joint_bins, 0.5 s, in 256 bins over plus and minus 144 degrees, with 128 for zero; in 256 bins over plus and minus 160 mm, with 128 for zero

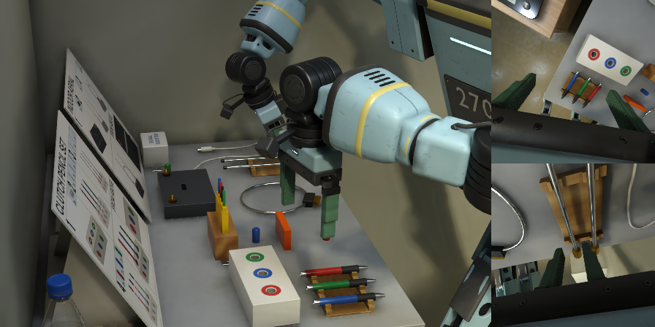R joints 5 106 -29 107 108 -66 22, 217 -529 66, -42 13 -90, -29 -96 -1, 28. L joints 104 14 -81 90 -96 98 -105, 485 19 211, 0 0 -100, 0 -100 0, 110. Torso joints 455. Base. Camera 1068 978 795, -41 -82 -41, -90 45 0

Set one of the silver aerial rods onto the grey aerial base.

123 121 134 125 123 126 130 59 128 128 128 128 128 128 128 255 127 128 128 128
